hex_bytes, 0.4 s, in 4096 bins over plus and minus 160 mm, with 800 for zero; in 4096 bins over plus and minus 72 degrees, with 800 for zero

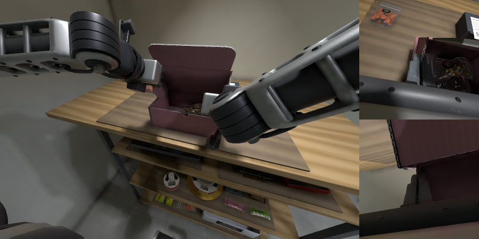R 135 179 317, 27 40 88, -96 0 29, 2. L -77 144 377, 24 59 77, 95 1 -30, 2. Base. Camera 295, 0 61 79, 100 0 0

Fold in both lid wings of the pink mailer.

800800800800800800FFF800800800800800800BA8800800800
